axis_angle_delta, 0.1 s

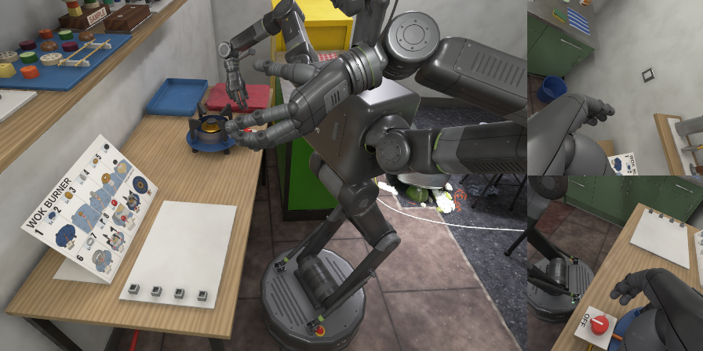R 84 -572 208, -29 14 -95, 50 87 -3, 70, tips 15 4 125, 24 89 126, 6 89 126, -10 40 66, -21 39 60. L 378 215 684, 68 -72 -16, -63 -68 36, 96, tips 15 12 123, 21 -106 124, 4 -106 125, -13 -107 122, -28 -104 102. Base. Camera 527 593 901, -30 -67 -68, -91 42 -1

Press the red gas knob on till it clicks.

right position: -1.0 -1.7 0.7; rotation: -0.09 0.98 0.20 0.3; thumb: 0.0 0.0 0.0; index: 0.0 0.0 0.0; middle: 0.0 0.0 0.0; ring: 0.0 0.0 0.0; little: 0.0 0.0 0.0
left position: 0.0 0.0 0.0; rotation: -0.38 0.91 0.13 0.1
base: 0.0 0.0 0.0
